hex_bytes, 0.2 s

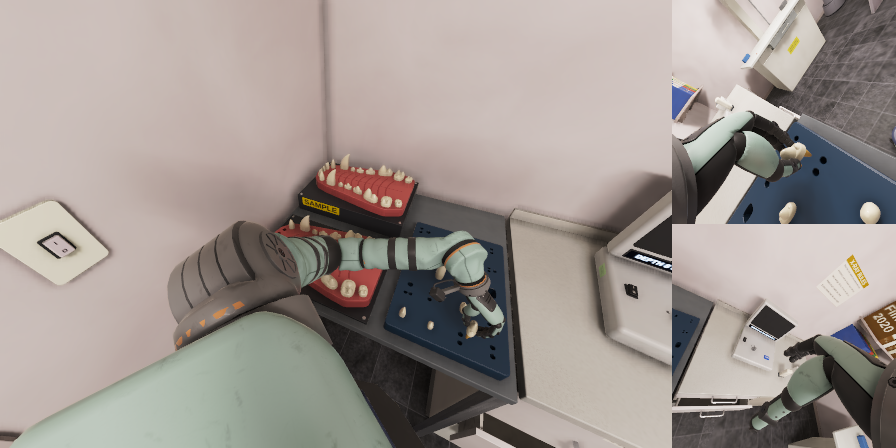R 462 -16 -3, 0 100 0, 85 0 52, 81, tips 13 -10 103, 18 89 104, 3 90 105. L 312 538 223, 1 100 1, -77 1 64, 14, tips 13 -26 104, 20 -53 105, 5 -52 105. Base. Head 58 44. Camera 608, 0 69 72, 100 0 0

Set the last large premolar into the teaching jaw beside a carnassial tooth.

8077FF7FF8008008000008008008008008008008008008008759E87DB7F88029CCFFF800800800800800800800800800800800800800800
